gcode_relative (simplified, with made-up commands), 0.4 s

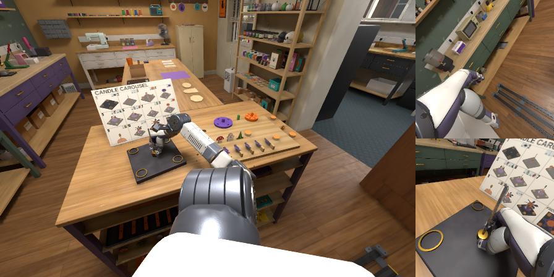R 412 -626 46, 22 31 -92, 86 -51 3, 11, tips 15 28 125, 15 64 125, 7 44 64, -10 41 58, -22 41 52. L 554 313 247, 0 0 -100, -100 0 0, 96, tips 15 12 123, 21 -106 124, 4 -106 125, -13 -107 122, -28 -104 102. Base. Head -81 37. Camera 64 -85 577, 13 -79 -61, -99 -16 0

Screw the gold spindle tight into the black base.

T1 G91 G1 X-1.5 Y0.7 Z0.8 A0.1 B-0.3 C-43.4 S0.0
T1 M100 (middle) 0.1 1.0 -1.6
T1 M100 (ring) -0.9 0.7 -0.8
T1 M100 (little) -0.4 0.2 -1.1
